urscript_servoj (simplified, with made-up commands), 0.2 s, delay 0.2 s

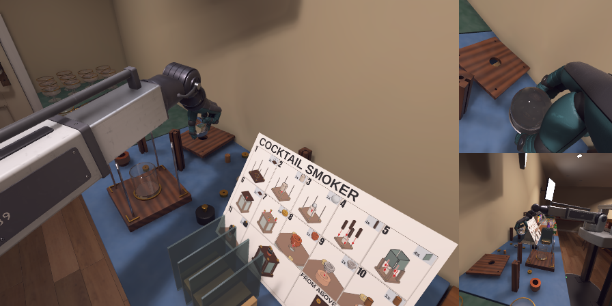R joints -8 95 144 8 -57 -1, 770 150 1060, -2 13 -99, 99 16 1, 46, tips 16 14 122, 24 77 123, 6 73 122, -8 28 66, -17 30 57. Torso joints 706. Base. Camera 266 -362 1457, 65 52 -56, 61 -79 -2
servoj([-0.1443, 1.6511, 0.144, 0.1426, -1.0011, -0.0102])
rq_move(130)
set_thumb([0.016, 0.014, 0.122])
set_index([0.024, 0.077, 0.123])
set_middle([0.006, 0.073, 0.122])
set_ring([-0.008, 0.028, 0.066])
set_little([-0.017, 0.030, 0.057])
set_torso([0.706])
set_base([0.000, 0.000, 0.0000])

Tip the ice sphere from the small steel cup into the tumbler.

servoj([-0.2920, 1.7344, 0.079, -0.1520, -1.1029, 0.1121])
rq_move(171)
set_thumb([0.018, 0.038, 0.116])
set_index([0.023, 0.063, 0.121])
set_middle([0.006, 0.060, 0.119])
set_ring([-0.008, 0.028, 0.064])
set_little([-0.016, 0.031, 0.057])
set_base([0.000, 0.000, -0.0001])
